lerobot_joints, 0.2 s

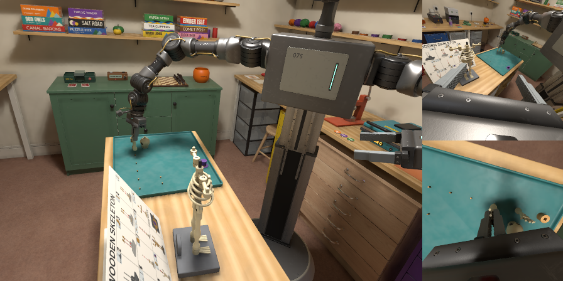R joints 69 90 -117 75 -33 10 -80, 282 -753 113, 16 -5 -99, -30 -95 0, 7. L joints 86 56 -87 97 -30 52 -116, 526 183 467, -13 -95 -28, -99 13 0, 110. Torso joints 874. Base. Camera 1179 77 726, -81 -36 -45, -44 89 8
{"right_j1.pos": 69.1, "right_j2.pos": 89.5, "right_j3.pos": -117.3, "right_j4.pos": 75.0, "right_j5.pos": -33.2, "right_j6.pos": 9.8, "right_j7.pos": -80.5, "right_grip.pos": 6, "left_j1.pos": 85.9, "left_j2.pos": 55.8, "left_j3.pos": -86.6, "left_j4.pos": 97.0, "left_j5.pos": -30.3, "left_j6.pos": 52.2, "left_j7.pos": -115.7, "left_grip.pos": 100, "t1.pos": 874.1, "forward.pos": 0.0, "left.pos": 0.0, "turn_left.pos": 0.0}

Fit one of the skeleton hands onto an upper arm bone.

{"right_j1.pos": 69.0, "right_j2.pos": 89.9, "right_j3.pos": -116.4, "right_j4.pos": 76.6, "right_j5.pos": -34.2, "right_j6.pos": 6.9, "right_j7.pos": -70.5, "right_grip.pos": 0, "left_j1.pos": 85.9, "left_j2.pos": 55.8, "left_j3.pos": -86.7, "left_j4.pos": 97.0, "left_j5.pos": -30.3, "left_j6.pos": 52.2, "left_j7.pos": -115.7, "left_grip.pos": 100, "t1.pos": 874.1, "forward.pos": 0.0, "left.pos": -0.2, "turn_left.pos": 0.0}
